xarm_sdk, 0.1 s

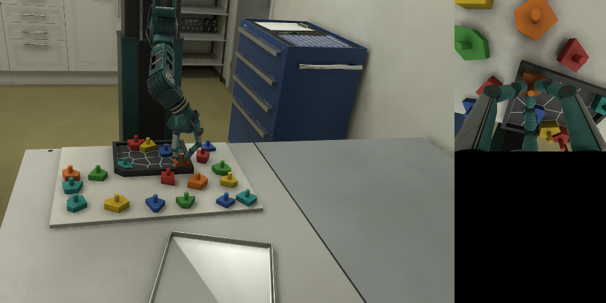R 342 6 61, 1 1 -100, -29 -96 -1, 15, tips 0 -15 152, 15 8 152, -13 8 152. Base. Camera 1450 -353 691, -81 37 -46, 37 92 10
arm.set_servo_cartesian([342.4, 5.6, 60.9, -179.3, -0.4, -17.1])
arm.set_gripper_position(86)
arm.move_thumb(0.0, -15.2, 151.8)
arm.move_index(14.5, 8.4, 151.7)
arm.move_middle(-13.3, 7.7, 151.6)
base.move(0.0, 0.0, 0.0)

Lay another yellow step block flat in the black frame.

arm.set_servo_cartesian([342.8, 6.8, 69.8, -179.6, -0.1, -17.1])
arm.set_gripper_position(112)
arm.move_thumb(0.0, -19.2, 151.8)
arm.move_index(16.5, 9.4, 151.7)
arm.move_middle(-16.2, 9.7, 151.6)
